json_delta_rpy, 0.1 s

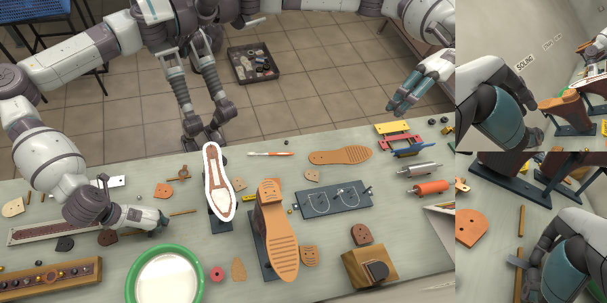R 691 -482 6, 1 2 -100, 56 83 3, 0, tips 24 43 132, 27 71 135, 9 54 85. L 828 205 383, 11 -53 -84, -20 82 -54, 31, tips 22 -32 153, 30 -83 155, 6 -83 155. Base. Camera 1012 -409 909, -43 27 -86, 48 88 3

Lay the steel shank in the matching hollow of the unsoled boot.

{"right": {"position": {"x": 0.0, "y": 0.0, "z": 0.4}}}
